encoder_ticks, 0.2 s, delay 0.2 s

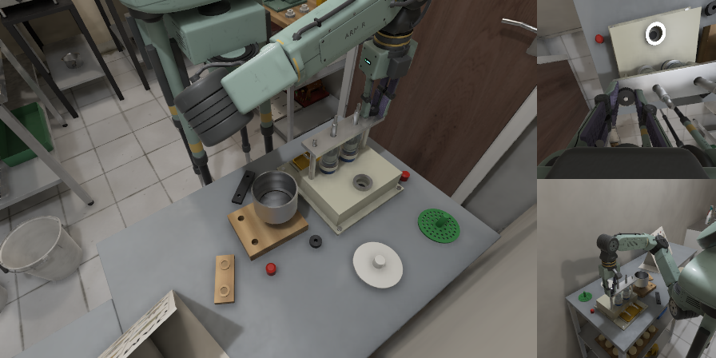R joints 34 116 -60 114 127 -103 100, 521 196 190, 0 0 -100, -14 -99 0, 25. Torso joints 596. Base. Camera 868 -249 609, -56 27 -78, 50 86 -6
2435,3373,1370,3345,3497,873,3182,25,596,0,0,2048

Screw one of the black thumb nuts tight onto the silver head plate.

2442,3384,1365,3345,3503,883,3229,0,596,0,0,2048
